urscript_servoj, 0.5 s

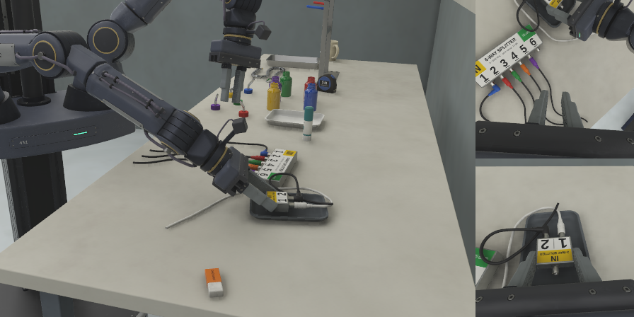R joints -34 97 -22 28 57 24 118, 692 281 28, 47 65 -60, 81 -59 0, 54. L joints 54 26 50 95 151 -59 1, 478 322 183, 17 -24 -96, -5 -97 23, 20. Torso joints 507. Camera 1427 -300 483, -77 52 -37, 56 83 2
servoj([-0.5869, 1.6843, -0.3860, 0.4886, 0.9898, 0.4210, 2.0538]) # right
rq_move(130) # right
servoj([0.9382, 0.4517, 0.8725, 1.6665, 2.6427, -1.0305, 0.0225]) # left
rq_move(208) # left
set_torso([0.507])

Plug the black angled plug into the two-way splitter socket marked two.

servoj([-0.5800, 1.6995, -0.3815, 0.4753, 0.9905, 0.4169, 2.0471]) # right
rq_move(152) # right
